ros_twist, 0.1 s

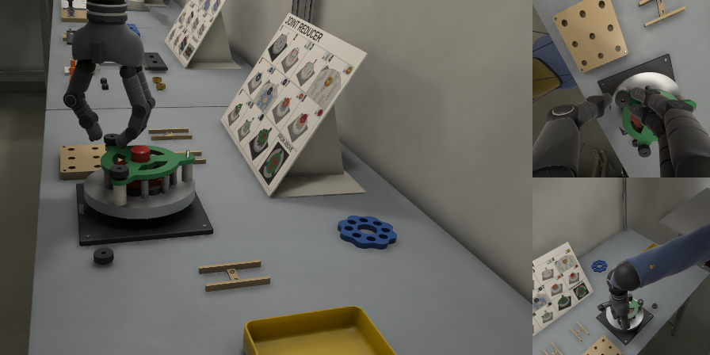R 468 -406 118, -1 0 -100, 74 -67 0, 28, tips 0 -26 177, 15 25 178, -15 25 178. Base. Camera 140 -1259 450, 56 72 -41, 81 -58 8

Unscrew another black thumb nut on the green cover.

twist: {linear: {x: 0.000, y: 0.000, z: 0.000}, angular: {x: 0.00, y: -0.01, z: -1.40}}
gripper: {position: 0.028}
thumb: {thumb_x: 0.000, thumb_y: 0.000, thumb_z: 0.000}
index: {index_x: 0.000, index_y: 0.000, index_z: 0.000}
middle: {middle_x: 0.000, middle_y: 0.000, middle_z: 0.000}
cmd_vel: {linear: {x: 0.000, y: 0.000}, angular: {z: 0.00}}
